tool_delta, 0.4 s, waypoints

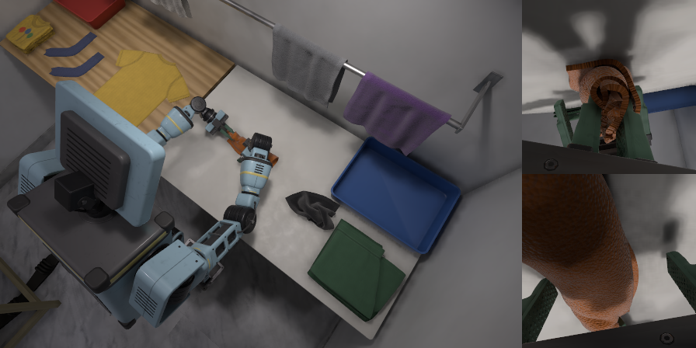R -120 1241 574, -34 91 25, -61 -1 -80, 105. L -188 1229 648, 70 53 -48, 69 -36 63, 14. Base. Camera 1267, -4 94 35, 100 5 0

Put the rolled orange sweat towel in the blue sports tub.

R503499507500498500500 L502498501500501500497 B500500500
